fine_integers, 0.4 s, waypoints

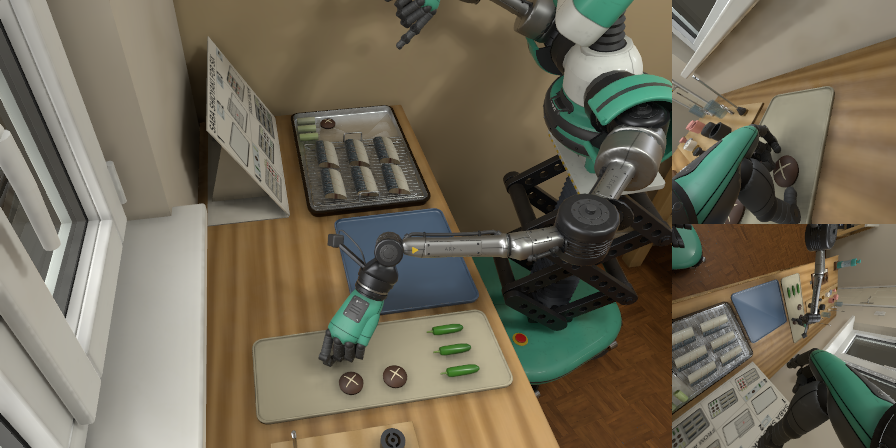R 536 33 419, 70 -22 -69, -16 88 -44, 72, tips 15 -12 123, 15 105 124, 6 43 74, -10 40 66, -21 40 59. L 648 536 11, 2 1 -100, -60 -80 -2, 34, tips 15 -13 110, 16 -81 110, 6 -43 74, -10 -40 66, -22 -39 59. Base. Camera 669 1104 890, -1 -72 -70, -100 1 0
53565,3285,41920,-4144,23387,-4702,7154,1515,-1210,12304,1498,10550,12370,610,4338,7412,-1008,3989,6629,-2125,3959,5931,64756,53554,1053,-29679,9930,-263,3390,1529,-1310,10973,1563,-8054,11044,606,-4346,7430,-1003,-4000,6580,-2154,-3895,5911,0,0,0

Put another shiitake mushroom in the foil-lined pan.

53553,3264,41919,-4140,23389,-4711,7154,1515,-1210,12304,1498,10549,12370,609,4338,7412,-1008,3988,6629,-2125,3959,5931,64723,53614,450,-29661,9929,-286,3053,1537,-1612,10655,1563,-7754,10744,608,-4355,7341,-1005,-4003,6592,-2110,-3914,5837,14,7,6
